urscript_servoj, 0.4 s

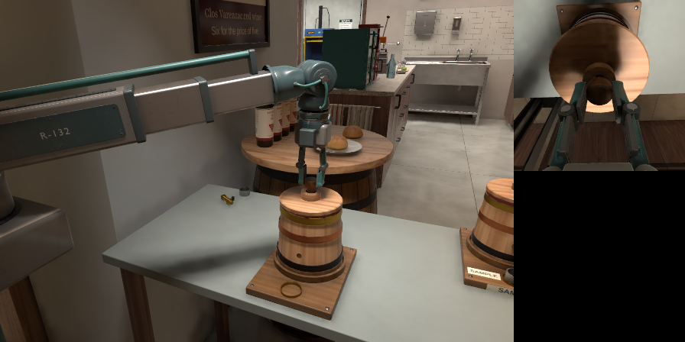R joints 47 97 109 109 0 -97 -47, 508 -494 244, 0 0 -100, 0 -100 0, 29. Torso joints 702. Base. Camera -225 -718 557, 84 42 -36, 44 -90 -2
servoj([0.8231, 1.6886, 0.109, 0.109, 0.0012, -1.6903, -0.8224])
rq_move(177)
set_torso([0.702])
set_base([0.000, 0.000, 0.0000])

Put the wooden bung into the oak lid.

servoj([0.8224, 1.6567, 0.109, 0.109, 0.0012, -1.6591, -0.8217])
rq_move(254)
